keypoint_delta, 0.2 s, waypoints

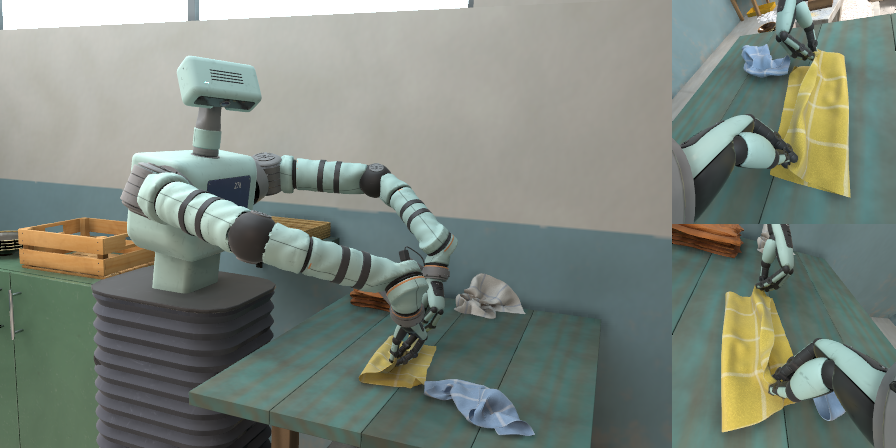R 137 471 1210, -41 89 19, 83 28 48, 0, tips 13 32 105, 19 41 105, 3 39 106. L 206 469 1405, -41 89 18, -38 -35 85, 0, tips 11 -45 103, 18 -37 103, 3 -42 107. Base. Camera 1324, 0 16 99, 100 -3 0

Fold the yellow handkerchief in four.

R505509497499498502499498502t501512496i499493498m500496498 L506510498497498500497498501t507469478i497519487m502516490 B500500500
